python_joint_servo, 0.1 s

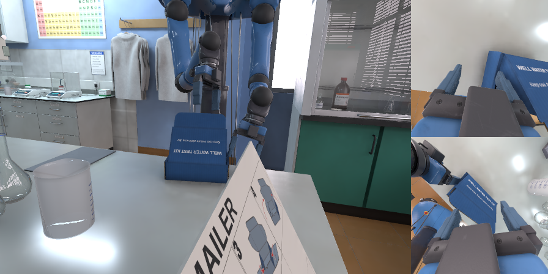R joints -20 19 107 -9 -107 -34, 562 -74 1057, 34 -3 -94, 71 -64 29, 94. L joints -12 20 71 14 -75 6, 600 56 878, 23 -29 -93, -10 -96 27, 80. Torso joints 779. Base. Camera 1396 -112 1167, -96 4 -26, 4 100 3
right.servo_j([-0.354, 0.328, 1.864, -0.159, -1.870, -0.589])
right.gripper.move(0.094)
left.servo_j([-0.201, 0.353, 1.241, 0.249, -1.308, 0.100])
left.gripper.move(0.080)
torso.move(0.779)
base.move(0.000, 0.000, 0.000)

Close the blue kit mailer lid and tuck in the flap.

right.servo_j([-0.351, 0.328, 1.840, -0.156, -1.847, -0.585])
left.servo_j([-0.204, 0.359, 1.203, 0.252, -1.277, 0.092])
